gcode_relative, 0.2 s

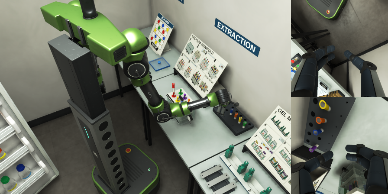R 538 -470 937, 13 4 -99, -96 -23 -13, 27, tips 0 -23 129, 12 22 131, -12 22 131. L 203 481 946, 7 -12 -99, -50 86 -14, 22, tips 0 20 146, 12 -19 146, -12 -18 146. Base. Camera -482 -950 2148, 45 54 -71, 72 -69 -7

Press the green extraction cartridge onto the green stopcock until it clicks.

T1 G91 G1 X17.2 Y-44.1 Z-10.2 A-0.1 B0.3 C-5.7 S27.4
T2 G91 G1 X0.0 Y0.0 Z0.0 A0.0 B0.0 C0.0 S22.3
